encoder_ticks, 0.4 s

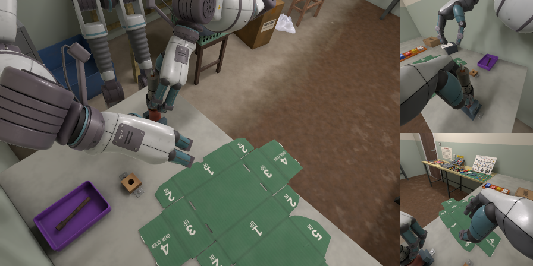R joints 59 25 -16 90 72 -89 -2, 750 -135 1038, -27 40 -88, 78 63 5, 50, tips 21 23 153, 30 93 155, 6 93 155. L joints 55 33 -53 125 37 -71 57, 561 -74 955, -12 -40 -91, -94 33 -2, 33, tips 22 -28 153, 30 -83 155, 6 -81 154. Torso joints 510. Base. Camera 999 -250 1491, -44 35 -83, 49 86 11
2716,2336,1863,3076,2863,1041,2025,50,21,23,153,30,93,155,6,93,155,2669,2423,1443,3465,2466,1242,2699,33,22,-28,153,30,-83,155,6,-81,154,510,0,0,2048

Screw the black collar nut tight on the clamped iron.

2716,2336,1863,3076,2863,1041,2025,50,21,23,153,30,94,154,6,93,155,2717,2447,1425,3410,2650,1319,2501,19,25,-63,142,29,-59,147,6,-71,150,511,0,0,2048
